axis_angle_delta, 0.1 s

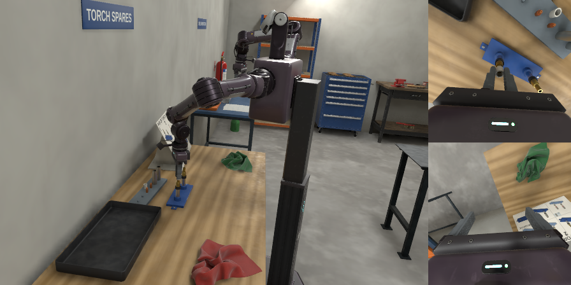R 376 -456 446, 0 0 -100, 0 100 0, 110. L 348 348 133, 0 0 -100, 64 -77 0, 17. Base. Camera -324 1616 775, 36 -88 -32, -92 -39 7

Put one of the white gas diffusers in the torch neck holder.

right position: 0.0 0.0 0.0; rotation: 0.13 -0.99 0.04 0.1
left position: 0.0 0.0 -0.3; rotation: 0.88 -0.48 -0.01 0.4; gripper: 1.3
base: 0.0 0.0 0.0
